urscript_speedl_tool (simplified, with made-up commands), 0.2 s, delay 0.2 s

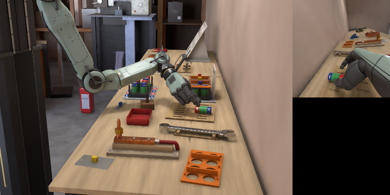R 218 452 1352, 70 69 -21, -22 -7 -97, 23, tips 19 27 149, 20 86 150, 8 52 90, -13 49 79. Base. Camera 513, 0 31 95, 100 0 0

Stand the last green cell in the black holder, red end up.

speedl(in_tool([-0.045, -0.009, 0.048, -0.01, 0.03, -0.01]), a=5)
rq_move(205)
set_thumb([0.000, 0.000, 0.000])
set_index([0.000, 0.000, 0.000])
set_middle([0.000, 0.000, 0.000])
set_ring([0.000, 0.000, 0.000])
set_base([0.000, 0.000, 0.00])
